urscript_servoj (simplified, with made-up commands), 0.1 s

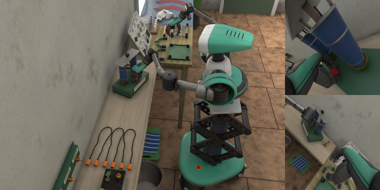R joints 119 110 -71 121 103 -88 2, 353 -432 272, 0 -1 -100, 98 20 0, 42, tips 15 18 125, 24 75 125, 7 76 126, -10 40 66, -21 39 60. L joints 97 -12 -91 58 43 -98 96, 591 -111 83, 9 11 -99, -86 -48 -13, 28, tips 15 -23 125, 24 -66 126, 6 -67 126, -9 -40 66, -21 -39 59. Torso joints 198. Base. Camera 289 1436 1316, 12 -74 -66, -99 -15 -2
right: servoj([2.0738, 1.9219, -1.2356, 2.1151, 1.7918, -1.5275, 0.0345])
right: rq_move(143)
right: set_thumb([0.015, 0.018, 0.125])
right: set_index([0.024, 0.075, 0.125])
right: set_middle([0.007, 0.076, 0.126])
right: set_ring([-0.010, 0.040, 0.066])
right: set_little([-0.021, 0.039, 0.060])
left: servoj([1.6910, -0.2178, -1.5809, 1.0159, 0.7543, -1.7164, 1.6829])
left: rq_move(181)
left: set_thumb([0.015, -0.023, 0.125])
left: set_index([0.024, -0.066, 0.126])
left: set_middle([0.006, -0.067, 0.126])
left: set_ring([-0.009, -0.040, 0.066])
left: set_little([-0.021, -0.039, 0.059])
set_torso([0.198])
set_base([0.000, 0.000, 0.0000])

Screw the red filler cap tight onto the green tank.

right: servoj([2.0737, 1.9210, -1.2351, 2.1153, 1.7916, -1.5279, 0.0354])
right: rq_move(142)
left: servoj([1.6890, -0.1635, -1.5849, 1.1030, 0.7461, -1.6739, 1.6421])
left: rq_move(225)
left: set_thumb([0.016, -0.036, 0.122])
left: set_index([0.023, -0.062, 0.124])
left: set_middle([0.006, -0.060, 0.123])
left: set_ring([-0.010, -0.040, 0.064])
left: set_little([-0.021, -0.039, 0.057])
set_base([0.000, 0.000, 0.0003])
